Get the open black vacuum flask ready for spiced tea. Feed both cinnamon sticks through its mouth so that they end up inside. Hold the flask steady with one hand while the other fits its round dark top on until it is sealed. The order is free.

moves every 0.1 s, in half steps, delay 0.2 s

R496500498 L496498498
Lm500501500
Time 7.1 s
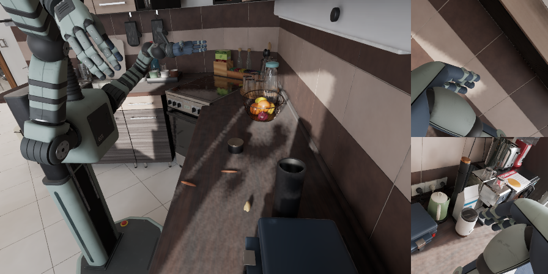C530 R458517353546588511524500403081t513490603i518589604m503590605r489590602e393513410 L483530498547482414412491454081t513510603i518411604m503411605r489410602e399569572

Li498500500m500516499r500509501
Li496500500m500537488r500536496
Li496500500m501548468r502554473
Li497500500m502537463r502545457
Lm502517472r502522461
Lm501504487
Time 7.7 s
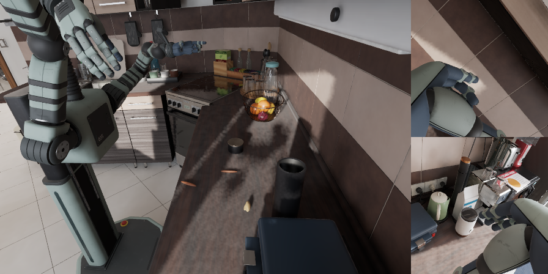C530 R458517354546588511524500403081t513490603i518589604m503590605r489590602e393513410 L483530498547482414412491454069t513510603i514411604m504446594r489445598e399569572

Lm500501494r500501493
Lm500500496r500500496
R514500497502498498500
R538500496502494496500e503498480 Lr500499498
R566502494504490492500
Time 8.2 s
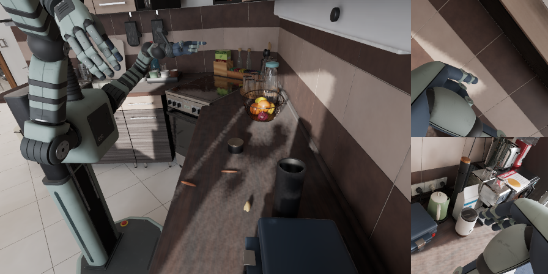C530 R458517354546588511524500403081t513490603i518589604m503590605r489590602e393513410 L483530498547482414412491454061t513511603i513411604m505463563r491467557e399569572

R589506491507488488500
R603516492507486486500
R607526492507484486500
R603540494509484485500
R597554494509482485500
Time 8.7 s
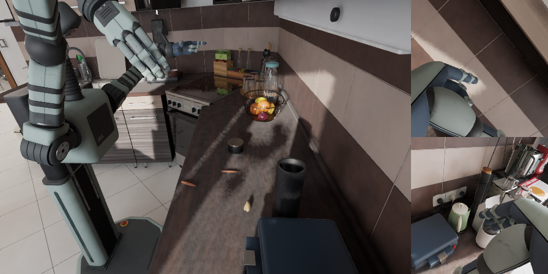C530 R480520353551584520534502406081t513490603i518589604m503590605r489590602e398513400 L483530498547482414412491454061t513511603i513411604m505463563r491466556e399569572

R587570493509482485500
R576582495509484485500
R566592496507484484500e554536509
R556598495507484486500e552538507
R550604495507486486500
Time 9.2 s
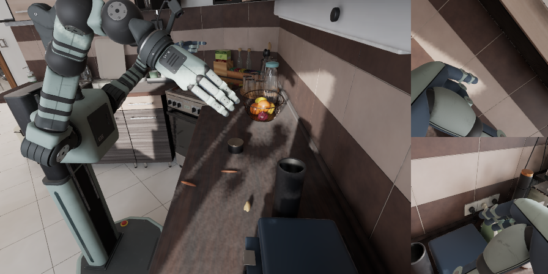C530 R502535352557575534547504412081t513490603i518589604m503590605r489590602e410520395 L483530498547482414412491454061t513511603i513411604m505463563r491466556e399569572

R548604495509486487500
R546604495509486487500
R546604495507486486500
R546606495507486488500
R548606495507486488500e549564457
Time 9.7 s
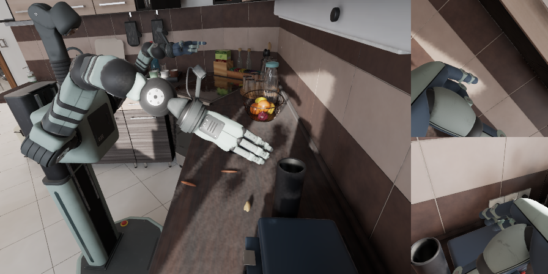C530 R518564351560565547560503420081t513490603i518589604m503590605r489590602e422529394 L483530498547482414412491454061t513511603i513411604m505463563r491466556e399569572

R546600495507486488500e545570455
R542594495507486488500e539572452 L498498498
R534574496507490490500
R524556497504492492500
R512532499502496494500
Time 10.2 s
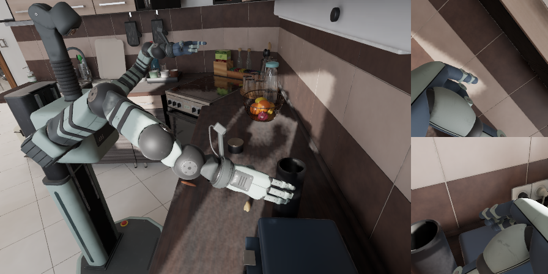C530 R530590351559556559570501429081t513490603i518589604m503590605r489590602e433545384 L483530498547482414412491454061t513511603i513411604m505463563r491466556e399569572

hold
hold
hold
hold
hold
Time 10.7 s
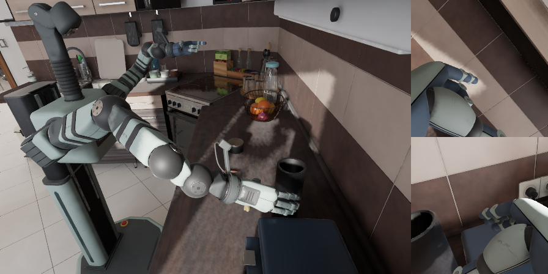C530 R533596351559553561572500431081t513490603i518589604m503590605r489590602e436552379 L483530498547482414412491454061t513511603i513411604m505463563r491466556e399569572

R496498500
hold
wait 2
R504514508
R513530521
R520542531
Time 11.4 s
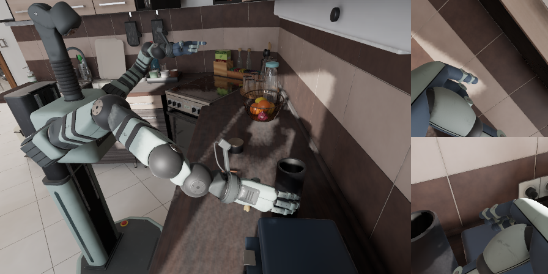C530 R533596351559553561572500430081t513490603i518589604m503590605r489590602e436551379 L483530498547482414412491454061t513511603i513411604m505463563r491466556e399569572

R526544536
R530536538
R534528538
R534522538
R532520536
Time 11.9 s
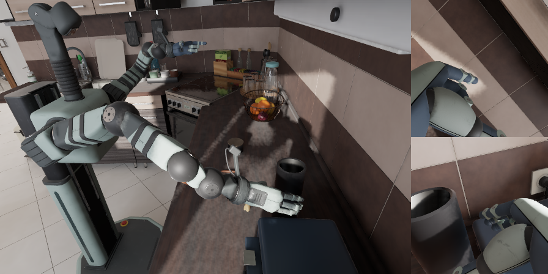C530 R539606359559553561572500431081t513490603i518589604m503590605r489590602e439557383 L483530498547482414412491454061t513511603i513411604m505463563r491466556e399569572

R528516532
R521512523
R511506513
hold
hold
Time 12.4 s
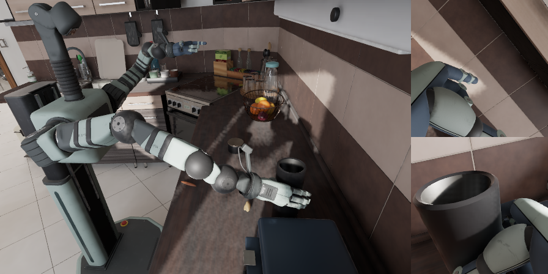C530 R548611368559553561572500431081t513490603i518589604m503590605r489590602e441564385 L483530498547482414412491454061t513511603i513411604m505463563r491466556e399569572

hold
Ri500498501m500498500r500498500 L500508492506502494500t500498500i500501500
Ri500495501m500495500r500495500 L503520486513506489500t500495501i500504501
L505532480519510485500t500492501i500508501
R496500500i500495500m500495500r500495500 L505536476525512481500t500491497i500510496
Ri500495500m500495500r500495500 L506542472527514478500t500489492i500511492
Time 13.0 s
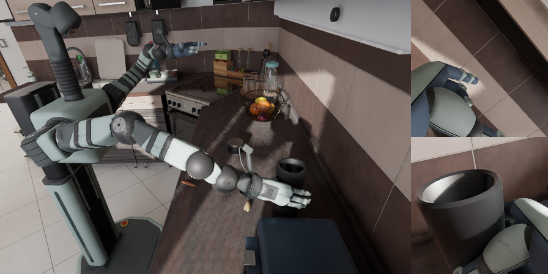C530 R548611368559553561572500431081t513489603i518587605m503588605r490588602e442565385 L483532496545484412411497455058t513508604i513413604m505463563r491466556e399570573

Ri500495500m500495500r500495500 L506542470527514478500t500489488i500510488
Ri500495500m500495500r500495500 L508544470527514478500t500490496i500504500m500500499r500500499
Ri500495500m500495500r500495500 L508542470530514476500t499501499i499498500
Ri500495500m500495500r500495500 L508544470530514476500t500500497i500500497
Ri500499500m500495500r500495500 L506544470529514478500t500496498i500507497
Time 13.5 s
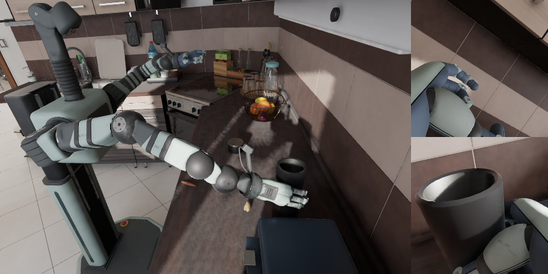C530 R548611368559553561572500430077t513489603i518579605m503580605r490580602e442565385 L485544489533499406408523468033t513492595i513429596m505463563r491466556e400574573

Rt500506502i500497500m500499500r500495500 L506544470527514478500t501486497i502515496m500500497r500500498
Rt500518504i500491501m500496500 L506542470527516478500t500501498i500500498m500500501r500500501
R496498500t501530504i500484500m500493500r500496500 L506542468529516478500t500501500i500499499m500500501r500500501
R496494500t501531502i499482499m500490499r500495500 L506542470529514478500t500504497i499496497
R496478502t501530502i499479498m500488499 L508542470527514478500t500503499i499496499
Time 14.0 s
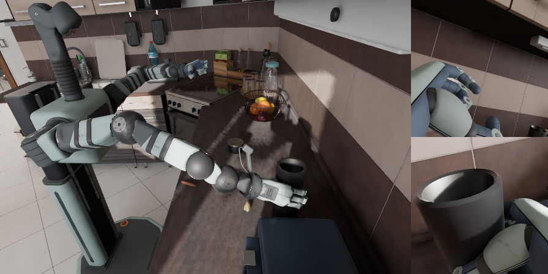C530 R548611368559553561572500430072t513492604i518575605m503577605r490575602e442565385 L488556482522518404413548489022t513485594i514437594m505463560r491466554e404574572

R492456508500498500500m500487498r500494500 L508542468527514478500t500503499
R475442517500494498500t501526501r501493500 L506542470528514476500
R450442525500490500500e486448533 L502542470528514476500
R426450536500484500500 L502542470529514478500
R409460545500480500500 L504542470529512478500
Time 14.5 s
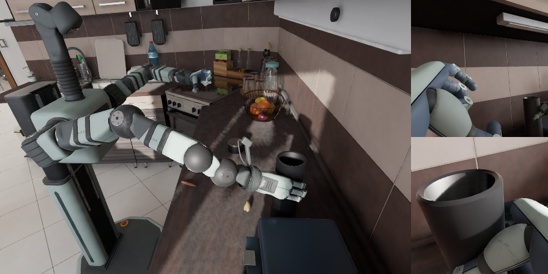C530 R546605370558553562573500432066t513497605i517574605m503576605r489574602e440559387 L490569474516538409425565514032t513491592i513430593m505463562r491466555e411571568

R401476550500478500500 L506542468529512478500
R399490554500474500500 L506542468527514478500
R399498554500472500500 L506544468527514478500
R399502552500472500500e474460500 L506544468527514478500
R399506554500474502500e467450480 L504542468529514478500
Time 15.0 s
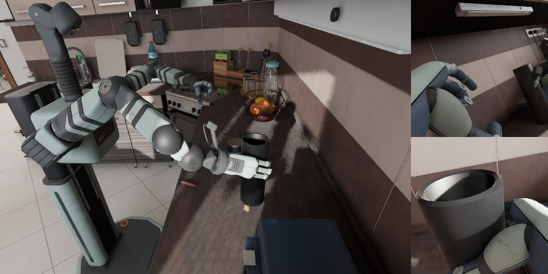C530 R524597382547553571584500445066t513496605i517573605m503575605r489573602e434544399 L492581467515558420443571540033t513492592i512429593m505463562r491466555e420568563

R399514554502474502500e464450466 L504542468529514478500
R407526550502478500500t500527501m501489499e469462454 L504542468530514476500
R421538543500482500500e481480457 L504544468529512478500
R444540531500488500500e498500470 L504544468527512478500
R465536520500492500500e506510472 L506544468527514478500
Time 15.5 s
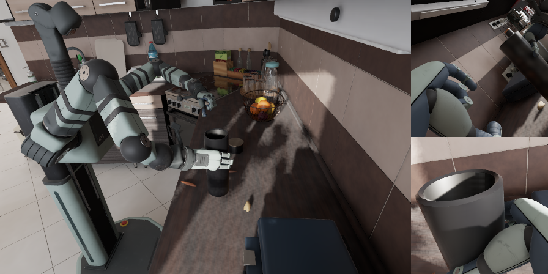C530 R501600395532553578593500462065t513496605i517573605m503575605r489573602e425532395 L494592460519572433462568562033t513492592i512429593m505463562r491466555e428564556

R483534509e508512466 L506546468529514478500
R492530502 L504544468529514478500e533490458
R494518498 L504544468528514476500
L502544470528514476500
R498502500500500502500 L504544470529512478500
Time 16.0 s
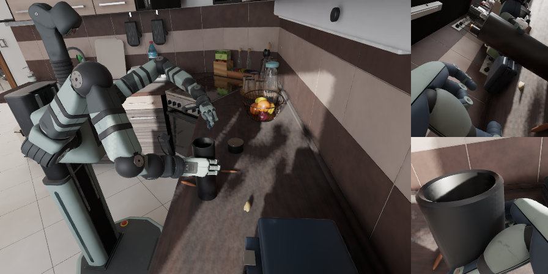C530 R490611401526553581595500469065t512496605i517573605m503575605r489573602e425533387 L497606451529583452486553583033t513492592i512429593m505463562r491466555e436560546

Rt499526502 L504544468529512478500
L506544468527514478500
L506544468527514478500
L504548468529514478500
L504546468529514478500
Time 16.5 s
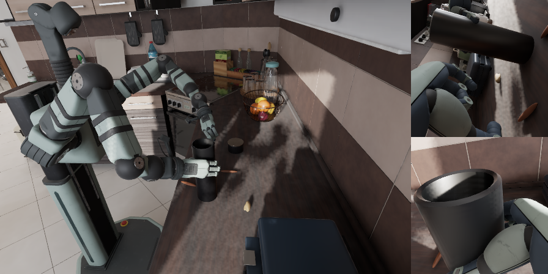C530 R490611401526553581595500469066t513495605i518573605m503575605r490573602e426534387 L499618443542585469506531595033t513492592i512429593m505463562r491466555e443556534

L504542472525512477500
L503536476523510479500
L501530482519508485500
L501520486513506491500
L500510492506504494500
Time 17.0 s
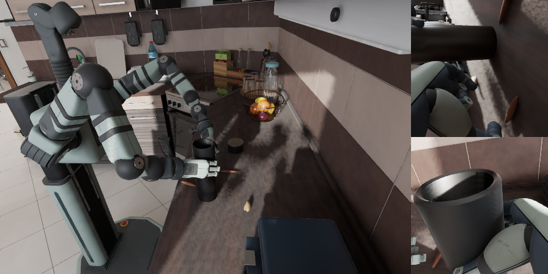C530 R490611401526553581595500469066t513495605i518573605m503575605r490573602e426534387 L501630436556582484521505598033t513492592i512429593m505463562r491466555e448554518

hold
hold
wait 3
L496498502
hold
R496500500
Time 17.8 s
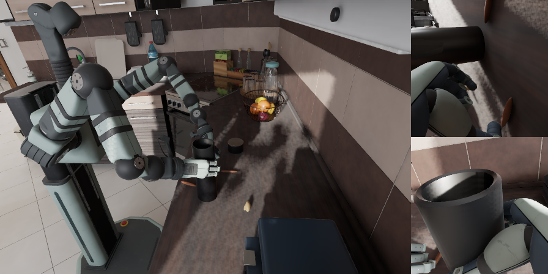C530 R490611401526553581595500469066t513495605i518573605m503575605r490573602e426534387 L501632434559580487524498597033t513492592i512429593m505463562r491466555e449554514

hold
hold
L511512491t500498499i501502499
L525528479500502500500t500495499i501505499
L534542476t501492498i501508499
L535542482500502500500t501492499i501507500
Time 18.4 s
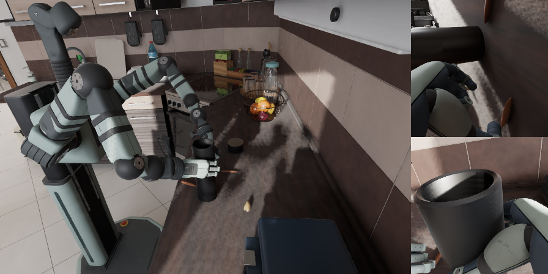C530 R490611401526553581595500469066t512495605i518573605m503575605r490573602e426533387 L502633434559580487524498597032t513491592i513430592m505463562r491466555e449554513

L529538488t500495499i500505499m500500499r500500499
Rt500526502m501490499 L520532493t500502500i500501500m500500501r501500500e513542483
L512518497t499500500i500503500
Lt500499500m500500501
Lt500497500
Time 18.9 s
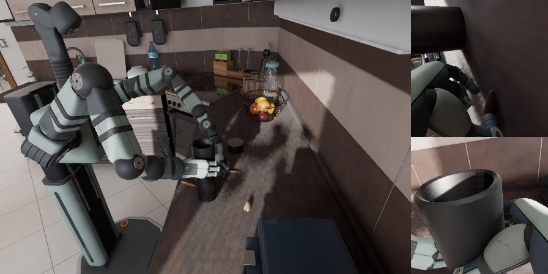C530 R490611401526553581595500469066t512495605i518573605m503575605r490573602e426533387 L510644429558580486525498597020t514483590i514438591m505463562r491466555e453565506

Li500503499m500500499r499500500
Lt501496499i501505499m500500497r499500498
Lt501495498i501507498
Lt501494499i501506499m500500497r500500497
Li501505499m500500497
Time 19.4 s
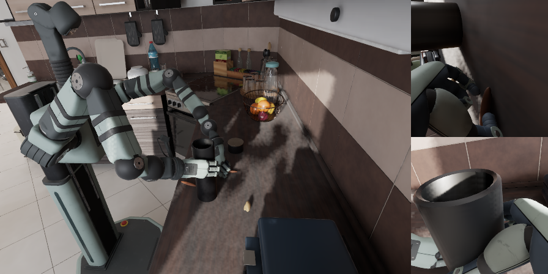C530 R490611401526553581595500469066t513495605i518573605m504575605r490573602e426533387 L511644429559580486525498597017t513482591i514441591m505463562r492466555e454566506

Lt500496500i500504500r500500498
Lt500496499i500503500m500500497r500500498
Lt500498500r500500498
Li500500501m500500497r500500498
Lt500500501i500501501r500499498
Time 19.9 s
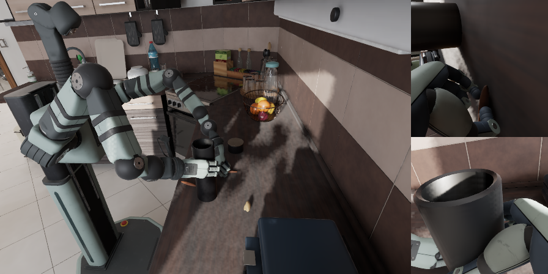C530 R490611401526553581595500469066t513495605i518573605m504575605r490573602e426533387 L511644429559580486525498597006t514475589i515449589m505463558r491466552e454566506

Lt500498500i500502501
Lt500499500r500499499
Lt500498500m500500501
Rt500525502i498482498 Lt500498500i500502500
hold
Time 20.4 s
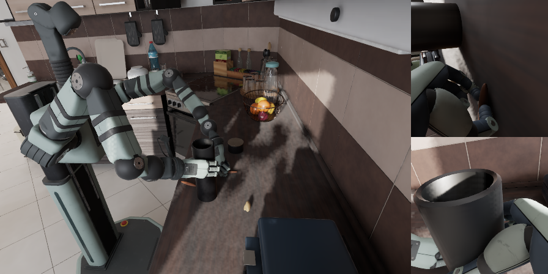C530 R490611401526553581595500469066t513495605i518573605m504575605r490573602e426533387 L511644429559580486525498597003t514472589i515451590m505463554r491465549e454566506

Li500502500
Lt501498499i501503500
Lt501497498i501503499m500499499
Lt501496498m500499498r500499499
L498502502i500503498
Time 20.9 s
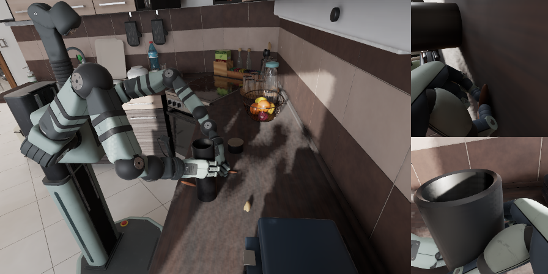C530 R490611401526553581595500469066t513495605i518573605m504575605r490573602e426533387 L511644429559580486525498597001t514471590i516452590m505463555r491465549e454566506

Lt500496498i500504498r500499498
Lt500495498i500505498m500500499
hold
hold
Lt501494498
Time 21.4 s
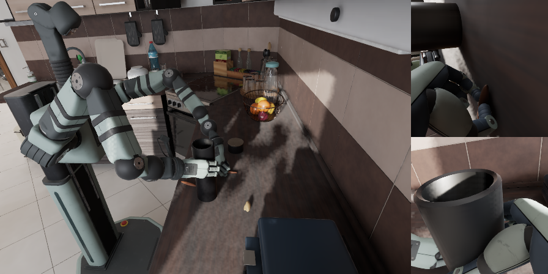C530 R490611401526553581595500469066t513495605i518573605m504575605r490573602e426533387 L511644429559580486525498597001t514471589i516453590m505462553r491464547e454566506

Rt501524502
hold
hold
L498480500
L498458500500498502500
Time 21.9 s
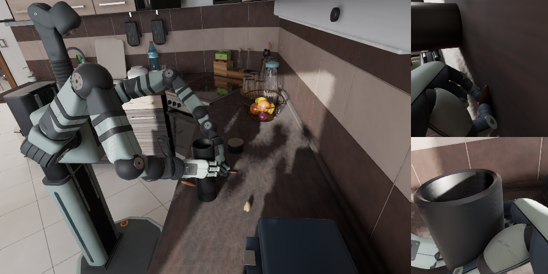C530 R490611401526553581595500469066t513495605i518573605m504575605r490573602e426533387 L511644429559580486525498597001t514471590i516453590m505462553r491464547e453566506

R498500500 L496438494498492508500t501495498i501505498
L491432487497486516500t500497499i500503499
L487422481497482522500t500498499m500500501r500501501
L485416479494478526500i500502499m500500502r500501502
L485412477494476528500m500501503
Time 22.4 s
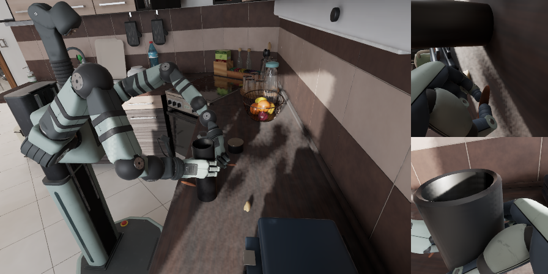C530 R490611401526553581595500469066t513495605i518573605m504575605r490573602e426533387 L510632428553584489519501598001t514471590i516453591m505462553r491464547e452559506

L485412477494474528500r500500502e487470485
L485412477494474528500
L485412479494474528500
L485412479496476528500
L483414479496476528500
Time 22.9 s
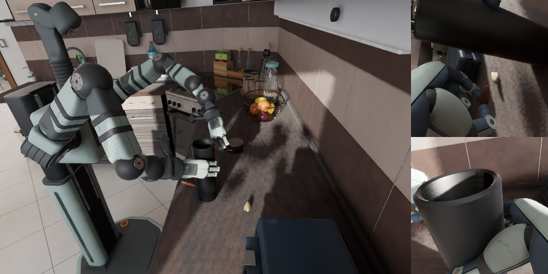C530 R490611401526553581595500469066t513495605i518573605m504575605r490573602e426534387 L505610422532595494495508600000t514471590i516453591m505463556r491465549e447549503

L483414477494476528500
L485414477494474528500
L481420475494474528500
L476430470494476528500
L470448460494476528500
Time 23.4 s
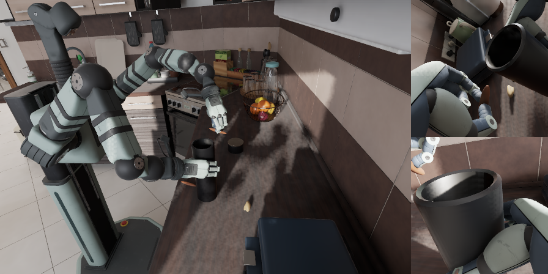C530 R490611401526553581595500469066t513495605i518573605m504575605r490573602e426534387 L501587416508600494471508595000t514471590i516453591m505463556r491464549e442541495

Rt499524502m500491500 L463466450494476528500
L457482445494476526500
L459492447495480522500
L466498460497484516500
L476500472497490512500
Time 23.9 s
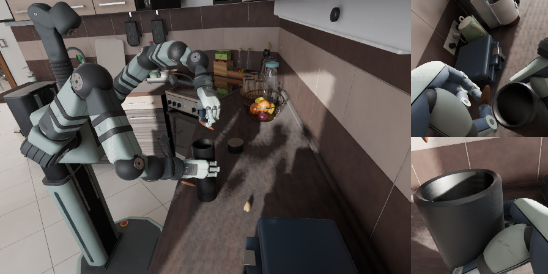C530 R490611401526553581595500469066t513495605i518573605m504575606r490573602e426534387 L492577405487599489451503587000t514471590i516453591m505463556r491464549e438539483

L485500485498494506500
hold
hold
L500498504500500500500
hold
hold
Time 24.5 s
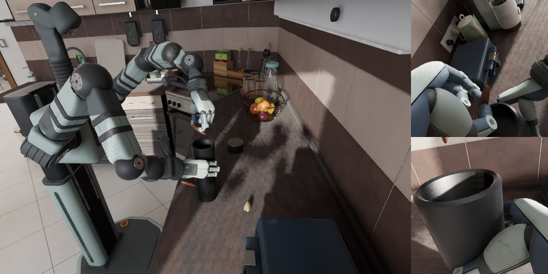C530 R490611401526553581595500469066t513495605i518573605m504575606r490573602e426534387 L487577398479597486444500583000t514471590i516453591m505463556r491464549e437539479

hold
hold
hold
L496500504
hold
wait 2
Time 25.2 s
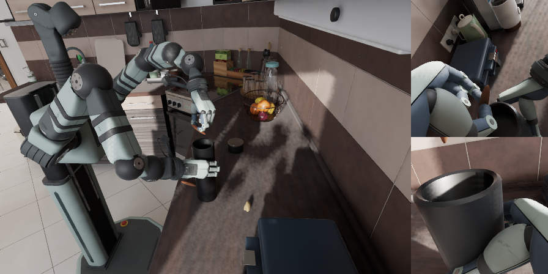C530 R490611401526553581595500469066t513495605i518573605m504575606r490573602e426534387 L487577398479597486444500583000t514471590i516453591m505463556r491464549e437539479

L500518504
L500536504
L502548504
L502548502
L500544502e520528505
L500534502e518524503
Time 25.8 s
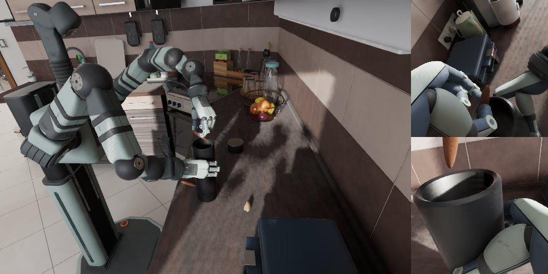C530 R490611401526553581595500469066t513495605i518573605m504575606r490573602e426534387 L487583398479597486444500583000t514471590i516453591m505463556r491464549e440541481

L498520502500502500500
hold
hold
hold
L500496502t501498499
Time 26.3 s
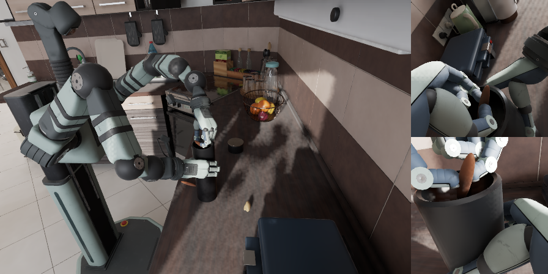C530 R490611401526553581595500469066t513495605i518573605m504575606r490573602e426533387 L488591398478597486444500583000t514471590i516453591m505463556r491464549e443545482

Lt500499500i500501500
L498496502t500501500i500499500
L498492502
L496474504t500501500i500499500
L492456508500502496500t500501500i500499500
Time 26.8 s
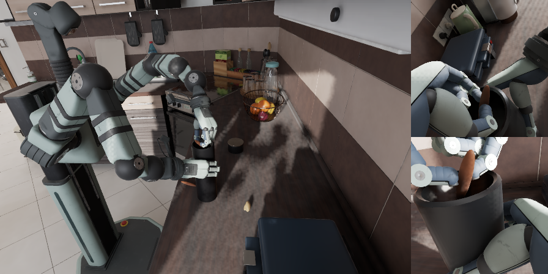C530 R490611401526553581595500469066t513495605i518573605m504575606r490573602e426533387 L488590398478597486444500583001t514472590i515452591m505463556r491464549e443545482

L475460521501512490500t500503500i499497500
L460476534501520482500t500507500i499492500m500500502r500501502
L453490541501524476500t500509501i499489500m500500504r500501504
L451500541501526476500t499511500i498488500m500500505r500501504
L456514537503528476500t498511500i498488500m500500504r500501504
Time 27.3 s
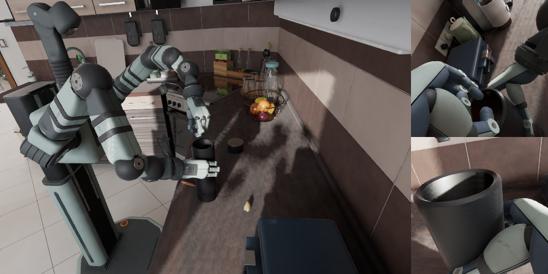C530 R490611401526553581595500469066t513495605i518573605m504575606r490573602e426533387 L483583403486598488453504588009t514476590i515447591m505463557r491465550e440539488

L460526532501528476500t499511501i499488501m500500503
L468538524502526474500i499492501
L473546520504526474500
L477554519503528476500
L477558517501528476500
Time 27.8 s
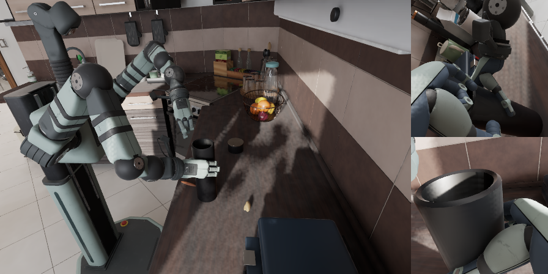C530 R490611401526553581595500469066t513495605i518573605m504575606r490573602e426533387 L473589411507599491477511597032t513491592i513430592m505463562r491466555e440536504

L479560517501528476500e515524523
L479560517502526474500e513524519
L479560517504526474500e513524517
L479560515504526474500e513524513
L479560515501528476500e513524513
